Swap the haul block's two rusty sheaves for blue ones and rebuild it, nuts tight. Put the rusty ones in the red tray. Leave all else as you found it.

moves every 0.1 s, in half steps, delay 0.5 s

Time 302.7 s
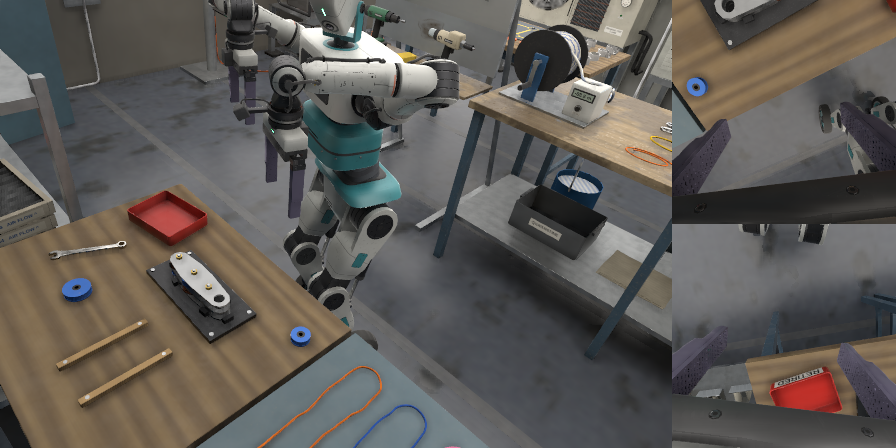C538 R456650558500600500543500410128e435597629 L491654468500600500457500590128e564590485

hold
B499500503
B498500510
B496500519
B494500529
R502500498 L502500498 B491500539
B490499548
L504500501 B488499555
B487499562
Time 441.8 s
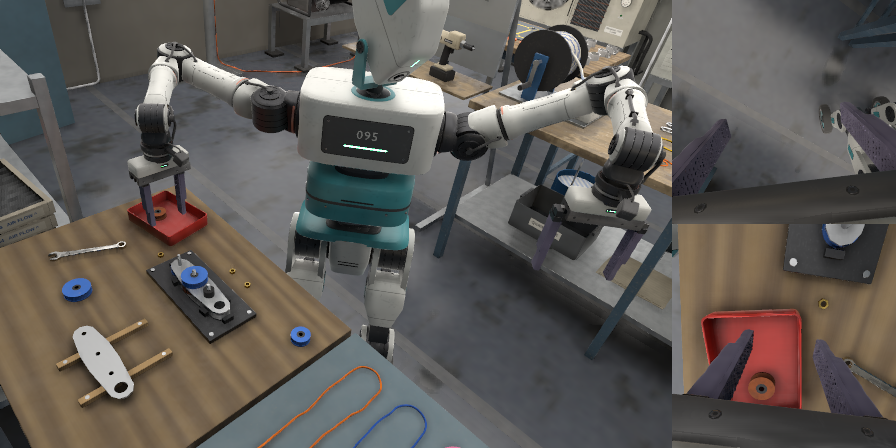C538 R423694486500600500428500431070e408625563 L634654425500600500401500511128e659590496

R559498406
R558498410e517520383
R549498424
R536498444
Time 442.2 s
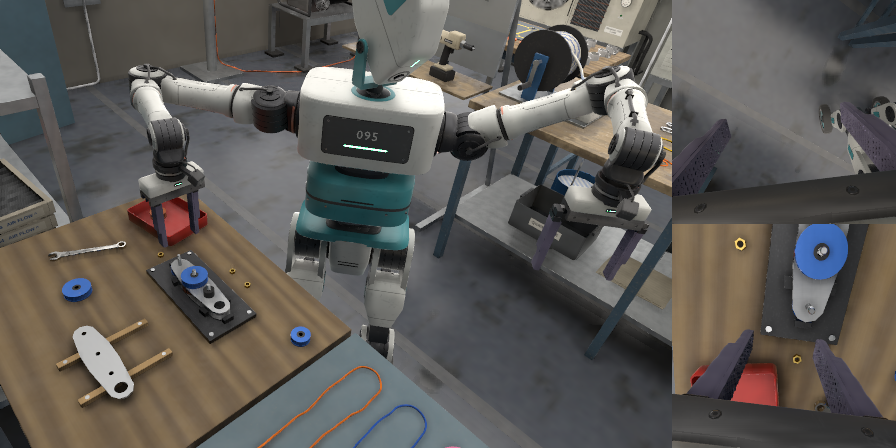C538 R434692468500600501428500431070e400632534 L634654425500600500401500511128e659590496

R518500471
hold
hold
hold
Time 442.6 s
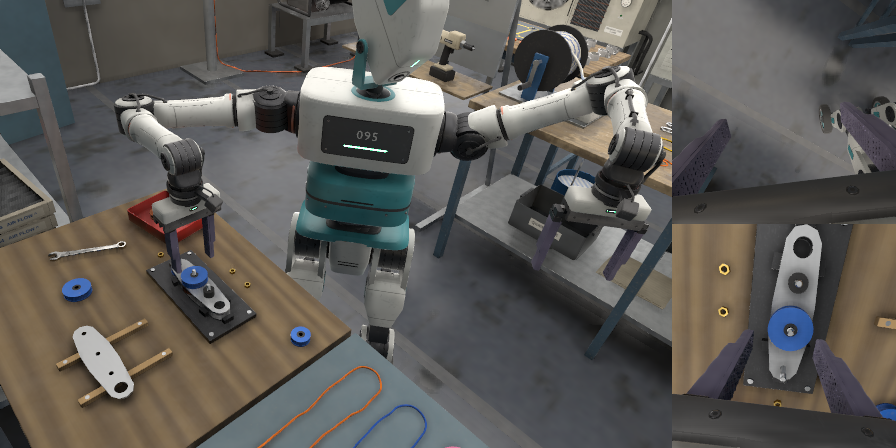C538 R446692449500600501428500431070e403637509 L634654425500600500401500511128e659590496

hold
hold
R500518500
R500536500
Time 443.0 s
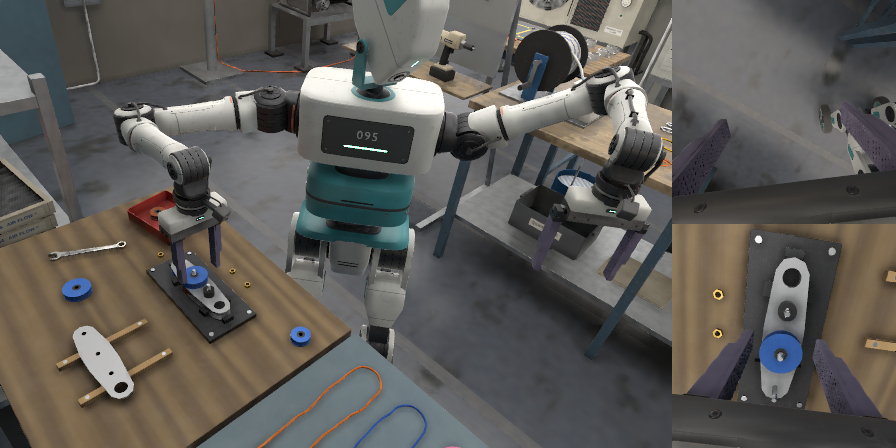C538 R449692445500600500428500431070e404638504 L634654425500600500401500511128e659590496

R500544500
R500544500
R500534500
R500522500500500500460
R500512502500500500460
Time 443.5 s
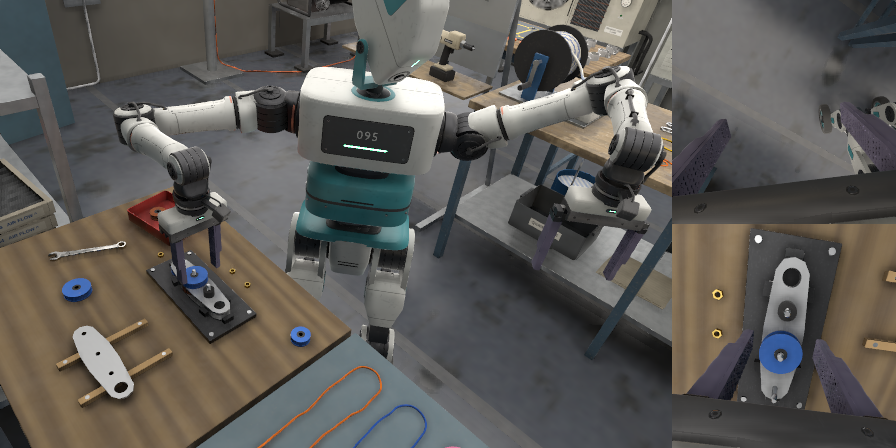C538 R449695445500600500428500431070e404639505 L634654425500600500401500511128e659590496

R500506500498500500460
hold
hold
R500500500502500500460
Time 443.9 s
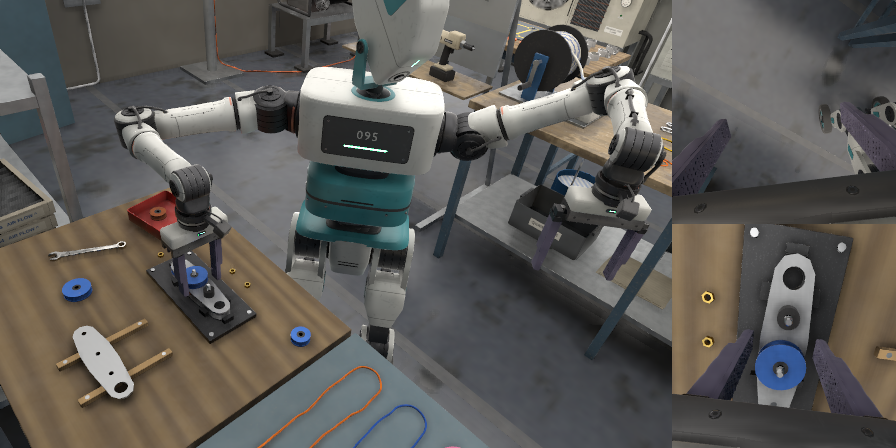C538 R448703446500600500428500431070e404641506 L634654425500600500401500511128e659590496

R500500500500500500490
R500500500500500500490
R500500500500500500490
hold
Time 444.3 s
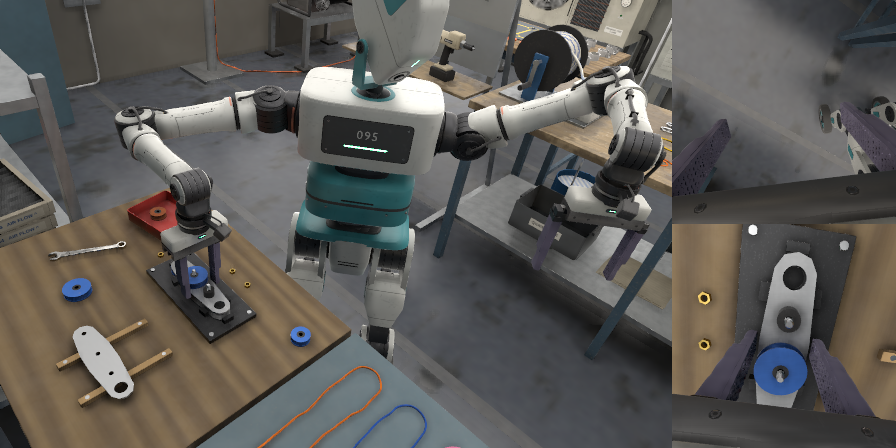C538 R448704446500600499428500431055e404641506 L634654425500600500401500511128e659590496

hold
R500494500
R500486500
R500474500
